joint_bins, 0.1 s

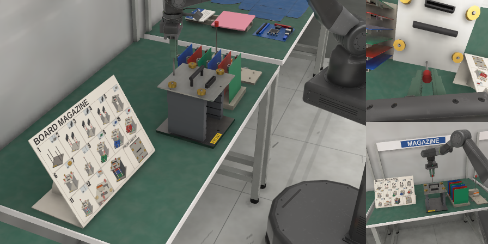R joints -53 52 48 1 81 22, 498 487 1085, -2 0 -100, -52 86 1, 17. Torso joints 537. Base. Camera -606 1737 1906, 54 -63 -55, -76 -65 0

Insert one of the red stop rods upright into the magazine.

128 131 132 128 121 128 0 128 128 128 128
